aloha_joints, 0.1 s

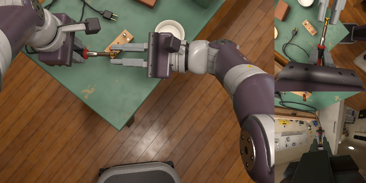R joints 2 50 67 30 -89 -74 -158, 531 8 161, 20 95 -22, -97 15 -20, 20. L joints -4 54 13 72 21 43 68, 548 97 143, -2 -24 -97, -98 18 -2, 19. Torso joints 878. Camera 339 -13 824, 16 -2 -99, -11 -99 0
[-0.078, 0.948, 0.221, 1.262, 0.365, 0.743, 1.191, 0.20, 0.038, 0.874, 1.170, 0.515, -1.559, -1.293, -2.756, 0.21, 0.878]

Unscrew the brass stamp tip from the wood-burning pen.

[-0.078, 0.947, 0.221, 1.262, 0.365, 0.744, 1.190, 0.00, 0.034, 0.897, 1.097, 0.594, -1.551, -1.294, -2.416, 0.21, 0.878]
